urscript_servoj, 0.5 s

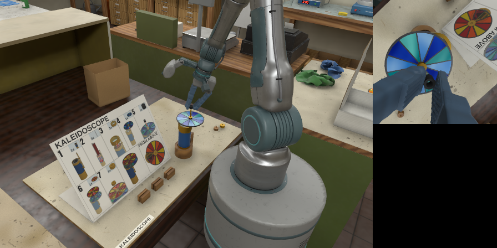R joints 26 19 130 32 29 -4, 439 -129 244, 21 18 -96, 74 61 28, 14. Torso joints 265. Camera -224 640 849, 54 -62 -57, -73 -68 5
servoj([0.4554, 0.3262, 2.2694, 0.5631, 0.5029, -0.0707])
rq_move(216)
set_torso([0.265])

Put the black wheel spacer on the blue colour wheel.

servoj([0.4561, 0.3522, 2.2728, 0.5934, 0.4784, -0.1054])
rq_move(230)
